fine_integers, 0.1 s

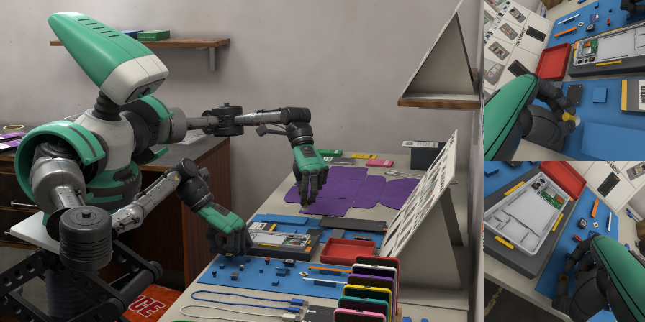R 443 -96 6, 0 1 -100, 100 1 0, 6, tips 17 31 106, 18 62 108, 7 44 74, -10 40 66, -22 39 60. L 562 163 73, 0 -1 -100, -57 82 0, 4, tips 15 -36 125, 25 -55 126, 6 -56 125, -10 -43 56, -22 -41 51. Base. Camera 907 -1483 614, -29 92 -25, 96 29 -2
44347,-9645,563,-22101,-22294,-87,645,1738,3132,10605,1785,6188,10776,666,4366,7426,-1016,4000,6578,-2180,3855,5964,56198,16329,7268,9353,-29946,66,416,1531,-3622,12474,2491,-5495,12572,592,-5582,12524,-1005,-4341,5569,-2186,-4137,5079,0,0,0

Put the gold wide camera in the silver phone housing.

44356,-9649,573,-22103,-22294,-90,21,1737,3559,10599,1841,5702,10775,664,4379,7391,-1025,4070,6488,-2112,3933,5894,56197,16327,7271,9354,-29946,66,0,1768,-4817,12086,2240,-4654,12271,570,-5060,12243,-1036,-4296,5574,-2119,-4055,5159,-8,2,-1
